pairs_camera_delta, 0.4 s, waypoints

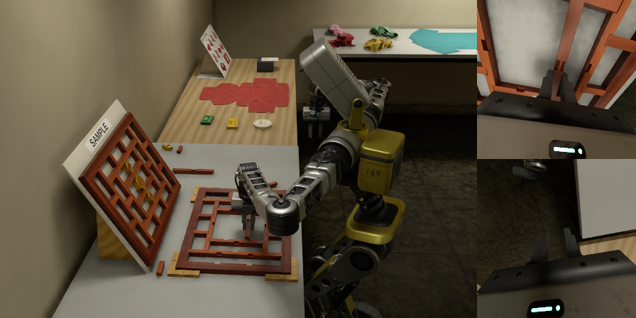R 332 -106 2132, 3 88 47, -100 -2 9, 29. L 34 227 1662, 1 88 47, 99 4 -10, 15. Base. Camera 1028, -2 -88 -48

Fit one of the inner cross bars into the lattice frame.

R: position x=+0 y=+0 z=+0 | L: position x=+0 y=+15 z=+8 rotation rx=+0.1 ry=+0.0 rz=+0.0 grip=-15 | base forward=+0 left=+0 turn_left=+0.0
